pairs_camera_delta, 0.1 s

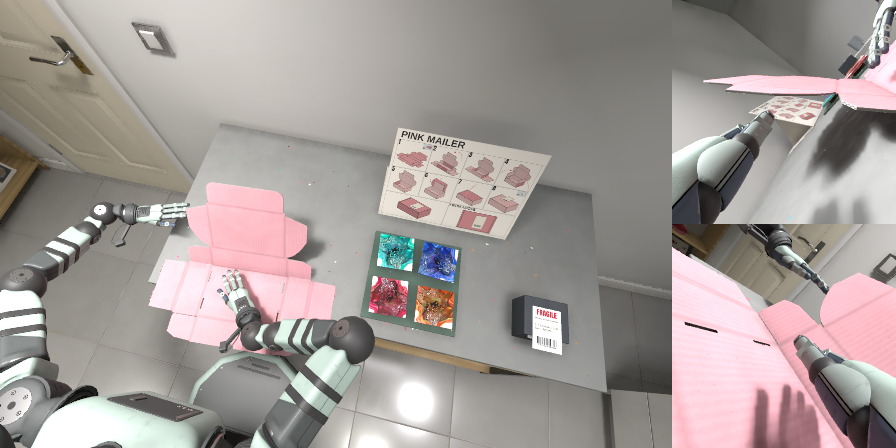R -298 233 1004, -25 20 95, -40 -91 8, 25, tips 46 87 62, 22 120 82, 4 129 86, -15 122 82. L -507 -4 1064, 60 26 76, -80 31 52, 25, tips 47 -87 62, 22 -120 81, 4 -129 86, -15 -122 82. Base. Camera 1819, 0 -39 -92

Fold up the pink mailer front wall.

R: position x=+0 y=+1 z=-1 grip=-1 thumb thumb_x=+0 thumb_y=+0 thumb_z=+0 index index_x=+0 index_y=-1 index_z=+0 middle middle_x=+0 middle_y=+0 middle_z=+0 ring ring_x=+0 ring_y=+0 ring_z=+0 | L: position x=+1 y=+0 z=-1 thumb thumb_x=+0 thumb_y=-1 thumb_z=+0 index index_x=+0 index_y=+0 index_z=+0 middle middle_x=+0 middle_y=+0 middle_z=+0 ring ring_x=+1 ring_y=+1 ring_z=+0 | base forward=+0 left=+0 turn_left=+0.0
